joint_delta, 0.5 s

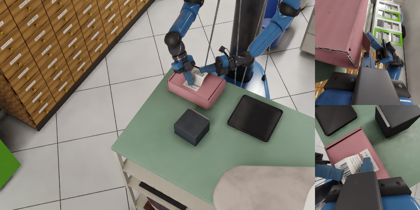R joints -11 10 93 29 -82 -55, 540 -16 911, 23 53 -81, 92 -39 1, 0. L joints -16 -16 89 121 -31 -35, 458 1 917, 73 -68 0, 0 0 100, 0. Torso joints 743. Base. Camera 1505 512 2324, -45 -35 -82, -52 85 -7

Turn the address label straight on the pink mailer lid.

R500501492498502500500 L502499502496499504517 B500500500
